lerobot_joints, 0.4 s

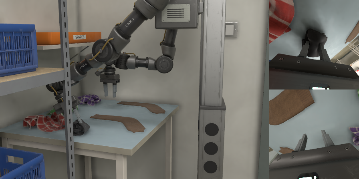R joints 6 -2 -8 95 -6 -102 126, 445 -193 882, 0 0 -100, 93 -37 0, 50. L joints 40 -6 -7 25 2 -93 109, 502 185 819, -46 7 -89, -87 -22 44, 34. Torso joints 946. Base. Camera -63 1503 1236, 21 -96 -18, -98 -21 -1
{"right_j1.pos": 6.1, "right_j2.pos": -1.9, "right_j3.pos": -7.9, "right_j4.pos": 95.3, "right_j5.pos": -5.7, "right_j6.pos": -101.8, "right_j7.pos": 125.5, "right_grip.pos": 46, "left_j1.pos": 39.7, "left_j2.pos": -6.5, "left_j3.pos": -7.0, "left_j4.pos": 25.0, "left_j5.pos": 2.4, "left_j6.pos": -92.8, "left_j7.pos": 108.8, "left_grip.pos": 30, "t1.pos": 945.7, "forward.pos": 0.0, "left.pos": 0.0, "turn_left.pos": 0.0}

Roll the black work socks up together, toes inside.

{"right_j1.pos": 6.0, "right_j2.pos": -1.9, "right_j3.pos": -7.9, "right_j4.pos": 95.4, "right_j5.pos": -5.7, "right_j6.pos": -101.8, "right_j7.pos": 125.6, "right_grip.pos": 46, "left_j1.pos": 37.3, "left_j2.pos": -6.1, "left_j3.pos": -8.0, "left_j4.pos": 31.1, "left_j5.pos": 2.9, "left_j6.pos": -95.0, "left_j7.pos": 108.8, "left_grip.pos": 30, "t1.pos": 945.7, "forward.pos": 0.0, "left.pos": 0.0, "turn_left.pos": 0.0}
